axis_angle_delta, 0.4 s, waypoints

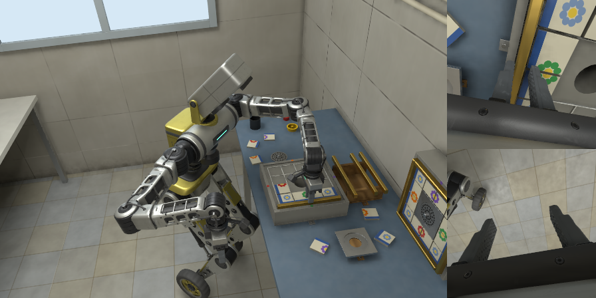R 352 -398 162, 0 0 -100, 63 -78 0, 74. L 502 6 113, 0 0 -100, -64 77 0, 21. Base. Camera 828 -993 1161, -46 64 -61, 84 53 -8

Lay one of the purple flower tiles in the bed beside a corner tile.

right position: 0.0 0.0 0.0
left position: -5.9 11.8 4.0; rotation: 0.00 -0.02 1.00 24.4; gripper: 7.4
base: 0.0 0.0 0.0
